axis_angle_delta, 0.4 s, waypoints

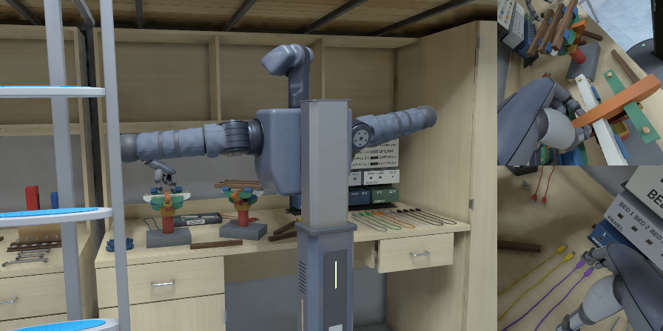R 383 -326 156, -18 20 -96, 96 26 -12, 96, tips 15 -12 123, 21 106 124, 4 106 125, -13 107 122, -28 104 102. L 441 382 198, -6 2 -100, 11 99 1, 5, tips 15 -33 124, 15 -62 125, 7 -45 63, -10 -43 56, -22 -42 51. Base. Camera -1149 638 478, 93 -35 -11, -36 -93 -2

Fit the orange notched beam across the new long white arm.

right position: 0.0 0.0 0.0; rotation: -0.28 -0.62 0.73 0.3; thumb: 0.0 0.0 0.0
left position: 0.0 0.0 -0.4; rotation: -1.00 -0.03 -0.07 0.7; gripper: 0.0; thumb: 0.1 -1.1 -0.3; index: 0.2 1.1 -0.3; middle: 0.0 0.0 0.0; ring: 0.0 0.1 0.0; little: 0.1 0.1 0.0
base: 0.0 0.0 0.1
